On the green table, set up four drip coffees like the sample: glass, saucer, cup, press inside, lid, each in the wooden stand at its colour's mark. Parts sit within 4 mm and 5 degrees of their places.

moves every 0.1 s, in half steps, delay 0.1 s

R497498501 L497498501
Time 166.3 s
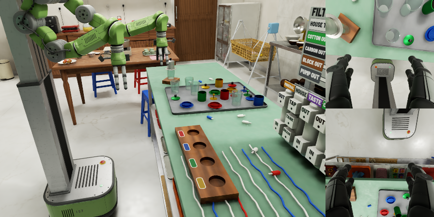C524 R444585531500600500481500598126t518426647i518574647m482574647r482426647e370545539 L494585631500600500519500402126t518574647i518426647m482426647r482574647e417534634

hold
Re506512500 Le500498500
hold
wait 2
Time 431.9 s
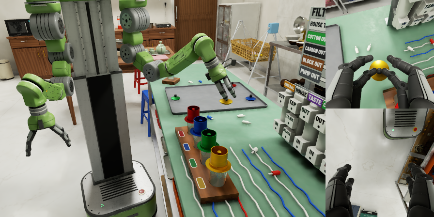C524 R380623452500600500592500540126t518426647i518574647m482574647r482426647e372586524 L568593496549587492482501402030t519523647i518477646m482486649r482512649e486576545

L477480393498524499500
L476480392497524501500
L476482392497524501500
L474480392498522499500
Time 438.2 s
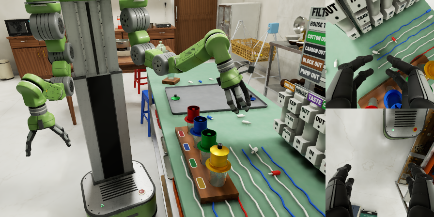C524 R380623452500600500592500540126t518426647i518574647m482574647r482426647e372586524 L570588457539590480456499410030t519523647i518477646m482478646r482523647e499562521

L525516612505480504500
L519516614505478504500
L515516615502478505500
L511516615502478505500
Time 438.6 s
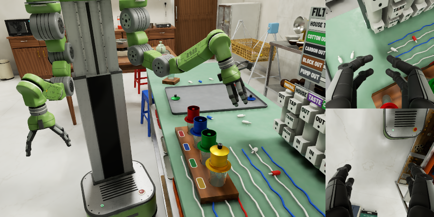C524 R380623452500600500592500540126t518426647i518574647m482574647r482426647e372586524 L575591480539591487470500405030t519523647i518477646m482478646r482523647e498567533

L506516615502478505500
L502518616502478505500
L495518617502478505500
L489518615504476506500
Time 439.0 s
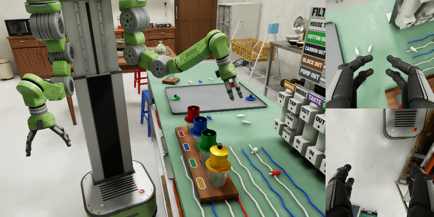C524 R380623452500600500592500540126t518426647i518574647m482574647r482426647e372586524 L576595504537593493484499401030t519523647i518477646m482478646r482523647e495571543

L485518615504476506500
L481520613502476505500
L473520612502476505500
L468518612502474505500
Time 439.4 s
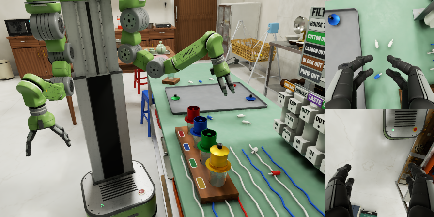C524 R380623452500600500592500540126t518426647i518574647m482574647r482426647e372586524 L573599528535594499501499400030t519523647i518477646m482478646r482523647e489574553

L463520610501474507500
L457520608500474506500
L452522605500472506500
L446520603501472507500
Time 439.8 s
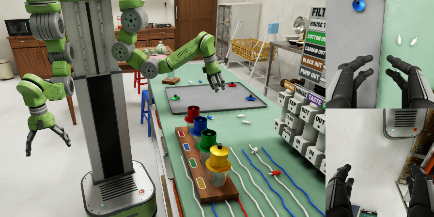C524 R380623452500600500592500540126t518426647i518574647m482574647r482426647e372586524 L565603550531595505519499402030t519523647i518477646m482478646r482523647e479577560

L441520599501472507500
L437522595500470506500
L429524592500468506500
L424524588500468506500
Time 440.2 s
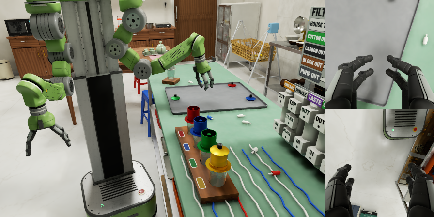C524 R380623452500600500592500540126t518426647i518574647m482574647r482426647e372586524 L553607570525596509539499408030t519523647i518477646m482478646r482523647e468578564

L419524581500468506500
L414526577499466508500
L408528570497464507500
L407528563497464507500
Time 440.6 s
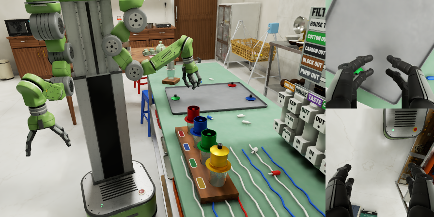C524 R380623452500600500592500540126t518426647i518574647m482574647r482426647e372586524 L536612587519597513559499419030t519523647i518477646m482478646r482523647e456579563

L411528552497466507500
Re500498500 L420528540498470506500e466510468
L441524527498478504500
L461518516500486504500
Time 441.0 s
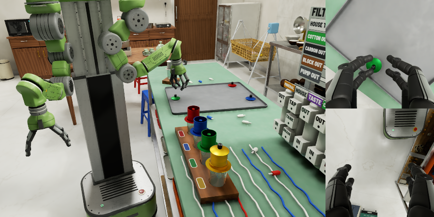C524 R380623452500600500592500540126t518426647i518574647m482574647r482426647e372585524 L518617597513598513576499435030t519523647i518477646m482478646r482523647e446580556

L482510508
hold
hold
hold
hold
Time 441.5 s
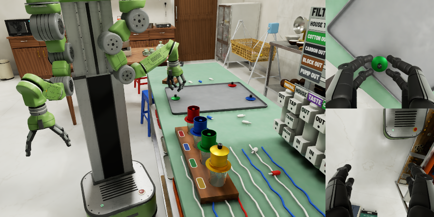C524 R380623452500600500592500540126t518426647i518574647m482574647r482426647e372585524 L515619598511598514578500438030t519523647i518477646m482478646r482523647e444581554

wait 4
L500502500
hold
hold
hold
L497508501
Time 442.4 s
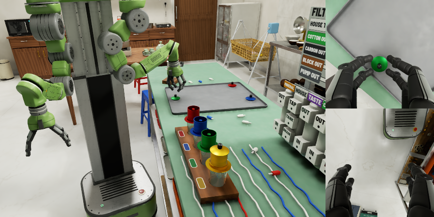C524 R380623452500600500592500540126t518426647i518574647m482574647r482426647e372585524 L515619598511598514578500438030t519523647i518477646m482478646r482523647e444581554

L497518501
L500530500
L500536500
L500532500
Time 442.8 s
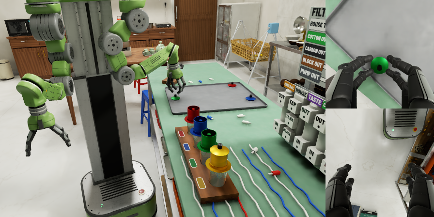C524 R380623452500600500592500540126t518426647i518574647m482574647r482426647e372585524 L515624598511598514578500438030t519523647i518477646m482478646r482523647e443582553

L499524502
L499514502
hold
hold
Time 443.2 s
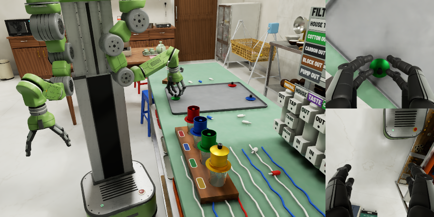C524 R380623452500600500592500540126t518426647i518574647m482574647r482426647e372585524 L515628598511598514578500438030t519523647i518477646m482478646r482523647e443584553

hold
Lm500508502r500491501
hold
Lm500509501r500490500
Lm500510499r500490499
Lr500493499
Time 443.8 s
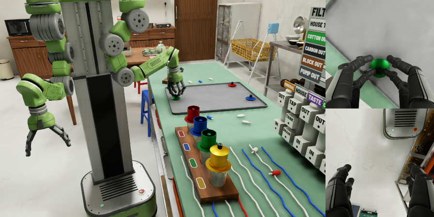C524 R380623452500600500592500540126t518426647i518574647m482574647r482426647e372585524 L515628598511598514578500438030t519523647i518477646m482484648r482515648e443584553

Lm500512497r500489498
Lr500486496
L500500500r500484494
Lr500482492
hold
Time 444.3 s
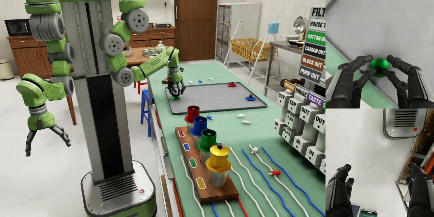C524 R380623452500600500592500540126t518426647i518574647m482574647r482426647e372585524 L515628598511598514578500438030t519523647i518477646m482486649r482512649e443584553

hold
L499486502
L502470501
L510452496498504499500
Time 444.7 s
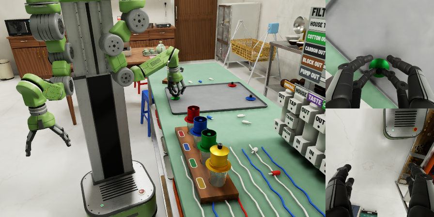C524 R380623452500600500592500540126t518426647i518574647m482574647r482426647e372585524 L515628598511598514578500438030t519523647i518477646m482485649r482511648e443583553

L524442488500510500500
L548446474500520500500
L571458460500528500500
L583468446500534500500
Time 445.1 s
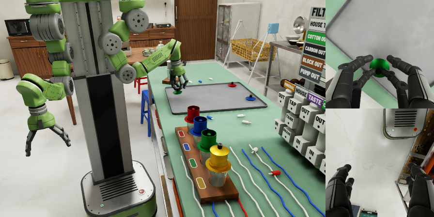C524 R380623452500600500592500540126t518426647i518574647m482574647r482426647e372585524 L520617595512598513573500432030t519523647i518477646m482484650r482510647e447580557

L587472437498538499500
L584474429498538499500
L578474422498536499500
L571474417498534499500
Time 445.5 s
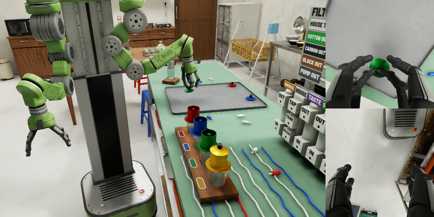C524 R380623452500600500592500540126t518426647i518574647m482574647r482426647e372585524 L535611584514598510556501417030t519523647i518477646m482484650r482510647e458578563

L567474411498532499500
L560476408498532499500
L555476404499532497500
L550476402497530497500
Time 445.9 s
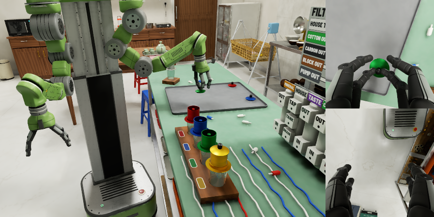C524 R380623452500600500592500540126t518426647i518574647m482574647r482426647e372585524 L552605563515599507532501405030t519523647i518477646m482484650r482510647e472575564

L544476399496530498500
L536478398498530499500
L531478394498528499500
L526478392498526499500
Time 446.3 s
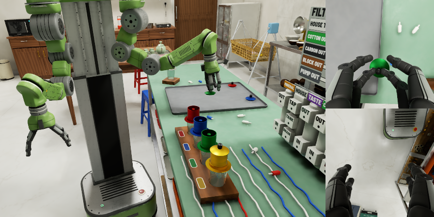C524 R380623452500600500592500540126t518426647i518574647m482574647r482426647e372585524 L561601542517599503511501401030t519523647i518477646m482484650r482510647e483571559

L519478391496526498500
L513480391497526497500
L509480391499526497500
L502480390498526499500
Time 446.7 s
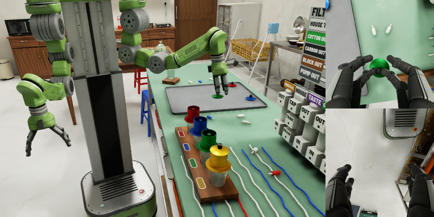C524 R380623452500600500592500540126t518426647i518574647m482574647r482426647e372585524 L565597522517599500495500400030t519523647i518477646m482484650r482510647e492567550

L498478391498524499500
L492480390498524499500
L488480389496524498500
L481480390496522498500
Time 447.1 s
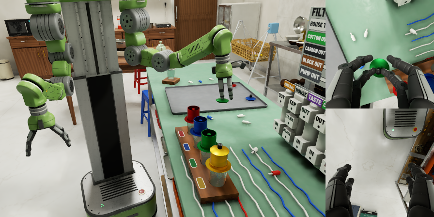C524 R380623452500600500592500540126t518426647i518574647m482574647r482426647e372585524 L565593496516599497475501403030t519523647i518477646m482484650r482510647e498562539

L476480392498522499500
L471480393498522499500
L469482394498522499500
L463482396498522499500
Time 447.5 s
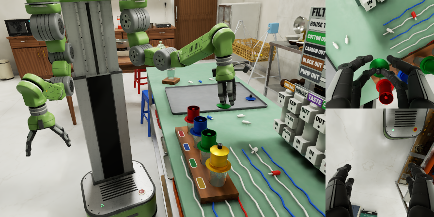C524 R380623452500600500592500540126t518426647i518574647m482574647r482426647e372585524 L561589473516599494460501408030t519523647i518477646m482484650r482510647e500557527

L456482397498522499500
L453482400496520498500
L448484400496520498500
L445488403497520501500
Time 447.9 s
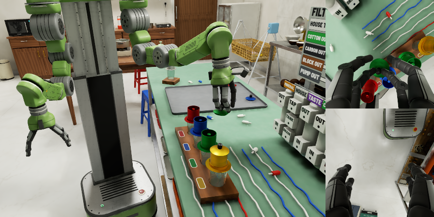C524 R380623452500600500592500540126t518426647i518574647m482574647r482426647e372585524 L552586451515599492446501416030t519523647i518477646m482484650r482510647e500551514

L445496410498518499500
L451510425498516499500
L460522444498512499500
L477528471496508500500
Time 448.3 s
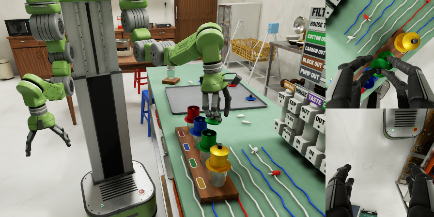C524 R380623452500600500592500540126t518426647i518574647m482574647r482426647e372585524 L541585432513599490436501423030t519523647i518477646m482484650r482510647e497545503

L489526489
L498518499
hold
hold
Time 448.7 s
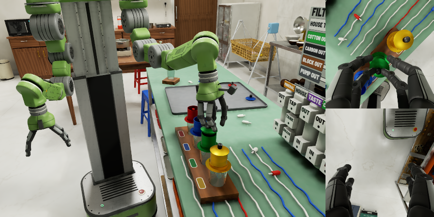C524 R380623452500600500592500540126t518426647i518574647m482574647r482426647e372585525 L538590428513598488433500426030t519523647i518477646m482484650r482510647e495548502

hold
hold
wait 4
L498496504
hold
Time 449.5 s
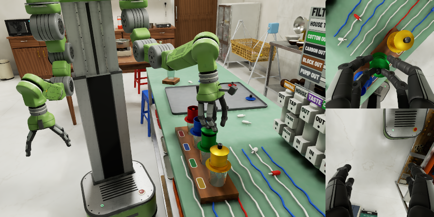C524 R380623452500600500592500540126t518426647i518574647m482574647r482426647e372585524 L538591428513598488433499426030t519523647i518477646m482484650r482510647e495548502

hold
hold
L498502504
L497504503
L497508503
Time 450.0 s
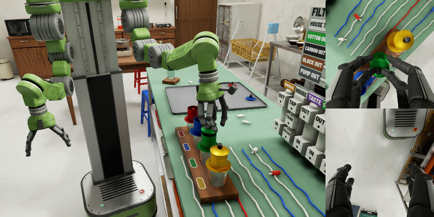C524 R380623452500600500592500540126t518426647i518574647m482574647r482426647e372585524 L538591428513598488433499426030t519523647i518477646m482484650r482510647e495548502

L499510502
L499510502
L499508502
L497508501
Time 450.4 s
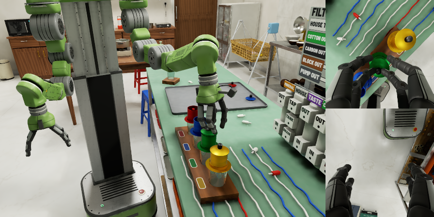C524 R380623452500600500592500540126t518426647i518574647m482574647r482426647e372585524 L538593428513598488433499426030t519523647i518477646m482484650r482510647e495549502

hold
hold
hold
L499500502
L498494504
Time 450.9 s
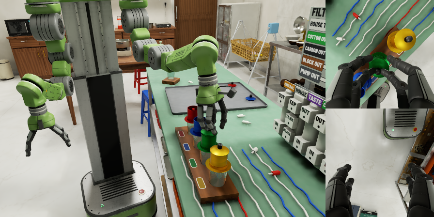C524 R380623452500600500592500540126t518426647i518574647m482574647r482426647e372585524 L537593427513598488433499426030t519523647i518477646m482483650r482509647e495549502

L498490504
L499488502
L499490502
hold
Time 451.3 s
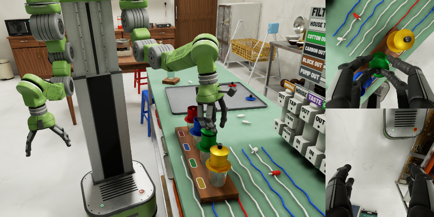C524 R380623452500600500592500540126t518426647i518574647m482574647r482426647e372585524 L537592427513598488433499426030t519523647i518477646m482483650r482509647e495549502

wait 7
L501500503
L501506503
L499508502
L497510501
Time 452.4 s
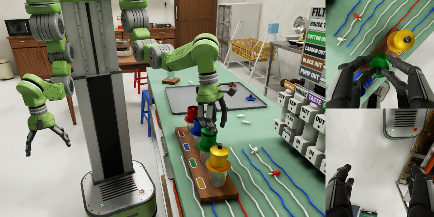C524 R380623452500600500592500540126t518426647i518574647m482574647r482426647e372585524 L538592427513598488433499426030t519523647i518477646m482483650r482509647e495549502

L497506501
hold
hold
Lm500511497r500499500
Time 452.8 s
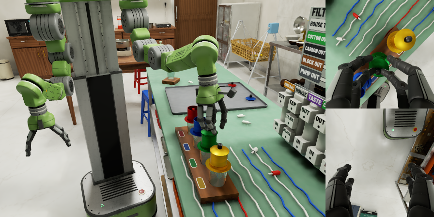C524 R380623452500600500592500540126t518426647i518574647m482574647r482426647e372585524 L537593427513598488433499426030t519523647i518477646m482483650r482509647e495549502

Lm500504499
L499500502t500501500i500499500m500499500r500500499
Lt500502500i500498500m500498500r500500499
L499498502t500503500i500497500m500498500r500501500
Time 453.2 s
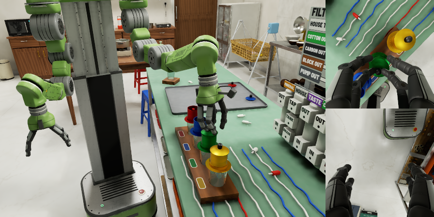C524 R380623452500600500592500540126t518426647i518574647m482574647r482426647e372585524 L537593427513598488433499426030t519523647i518477646m482484650r482511647e495549502

L498494504t500503500i500497500m500498500r500502500
L500484504t500503500i500497500m500497499r500503500
L501474507t500501500i500499500r500504500
L506456516500498500500t500498500i500501500m500496498r500509500
